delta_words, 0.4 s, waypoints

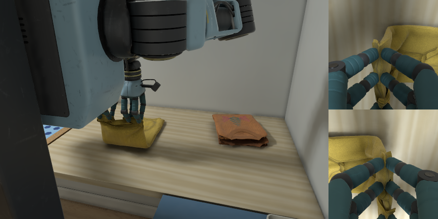R -105 324 729, 0 100 0, -28 0 -96, 0, tips 18 -6 131, 19 10 132, -19 10 132, -19 -7 131. L -207 323 758, 0 100 1, 26 -1 96, 0, tips 19 4 131, 19 -12 131, -19 -13 130, -19 3 131. Base. Camera 465, -1 38 93, 100 2 0

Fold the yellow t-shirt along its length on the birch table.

R left 1 up 1 near 2t500529479i500457464m500455462r500542464 L left 1 up 1 near 2 close 1t500471479i500543467m500541469r500462466 B528500500
